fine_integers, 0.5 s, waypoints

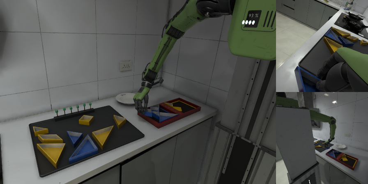R 77 -483 96, -7 23 -97, 100 9 -5, 0, tips 15 40 124, 23 53 125, 7 54 125, -10 42 56. Base. Camera 630 195 550, -56 -75 -36, -81 58 6
7732,-48304,9559,-19862,-21562,-1817,0,1475,4012,12437,2336,5321,12548,686,5408,12529,-985,4212,5591,0,0,0

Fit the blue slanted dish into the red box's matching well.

7855,-48288,9625,-19844,-21552,-1792,0,1675,5533,11862,2217,4653,12304,609,4755,12232,-981,4174,5662,-5251,98,-397
